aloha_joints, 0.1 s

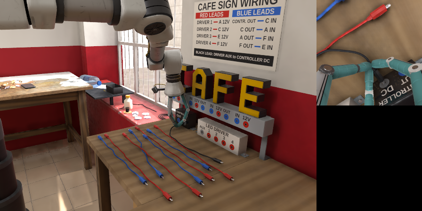R joints 93 11 -122 74 95 -58 40, 692 -26 24, 11 0 -99, 92 38 10, 0, tips 0 -1 199, 9 6 199, -6 3 198. Torso joints 389. Base. Camera 54 -809 433, 54 78 -30, 82 -57 0
[1.630, 0.188, -2.125, 1.285, 1.666, -1.006, 0.697, 0.00, 0.000, -0.001, 0.199, 0.009, 0.006, 0.199, -0.006, 0.003, 0.198, 0.389, 0.000, 0.000, 0.000]

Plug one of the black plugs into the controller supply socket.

[1.633, 0.185, -2.136, 1.293, 1.638, -0.991, 0.721, 0.03, 0.000, 0.012, 0.193, -0.007, -0.004, 0.192, 0.007, -0.004, 0.192, 0.389, 0.000, 0.000, 0.000]
